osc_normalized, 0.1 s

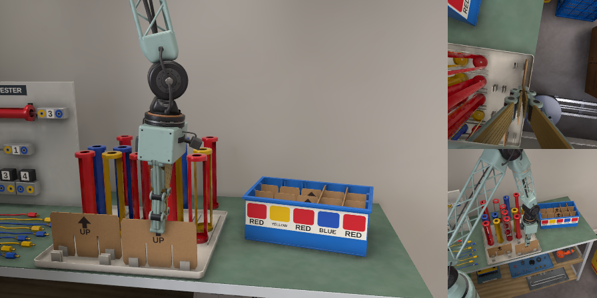R 625 -32 924, -8 5 -100, -56 -83 0, 1. Base. Camera 374 -948 1311, 41 89 -22, 91 -42 -1

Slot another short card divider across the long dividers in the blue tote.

[0.000, 0.000, 0.113, 0.000, 0.000, 0.000, 1.00, 0.000, 0.000, 0.000]
